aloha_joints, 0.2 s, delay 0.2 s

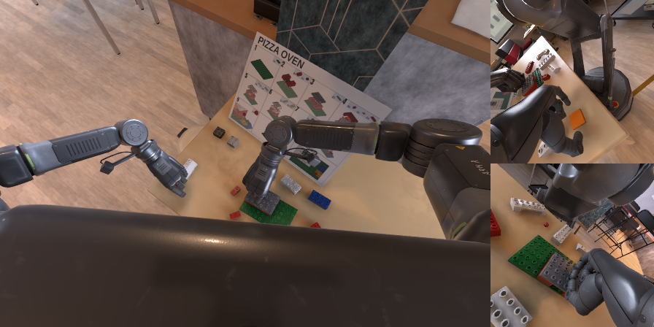R joints 57 23 -98 93 98 -69 -93, 242 -26 37, -3 2 -100, -91 41 4, 0, tips 18 38 104, 19 53 106, 7 45 64, -10 42 57, -22 41 52. L joints 34 59 -73 98 98 -65 -104, 248 254 11, 0 -1 -100, 61 79 -1, 37, tips 15 -11 114, 15 -83 114, 6 -43 75, -10 -40 66, -21 -39 60. Torso joints 344. Base. Head 5 66. Camera 56 6 692, 39 3 -92, 9 -100 0
[0.600, 1.036, -1.280, 1.713, 1.709, -1.138, -1.813, 0.39, 0.015, -0.011, 0.114, 0.015, -0.083, 0.114, 0.006, -0.043, 0.075, -0.010, -0.040, 0.066, -0.021, -0.039, 0.060, 0.997, 0.406, -1.712, 1.617, 1.718, -1.196, -1.627, 0.00, 0.018, 0.038, 0.104, 0.019, 0.053, 0.106, 0.007, 0.045, 0.064, -0.010, 0.042, 0.057, -0.022, 0.041, 0.052, 0.344, 0.000, 0.000, 0.000, 0.086, 1.153]

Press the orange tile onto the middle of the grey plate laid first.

[0.599, 1.035, -1.280, 1.709, 1.709, -1.138, -1.815, 0.38, 0.015, -0.012, 0.112, 0.015, -0.082, 0.112, 0.006, -0.043, 0.075, -0.010, -0.040, 0.066, -0.021, -0.039, 0.060, 0.999, 0.406, -1.710, 1.620, 1.719, -1.198, -1.625, 0.00, 0.018, 0.037, 0.106, 0.018, 0.057, 0.108, 0.007, 0.044, 0.073, -0.010, 0.040, 0.066, -0.020, 0.039, 0.059, 0.344, 0.000, 0.000, 0.000, 0.087, 1.152]
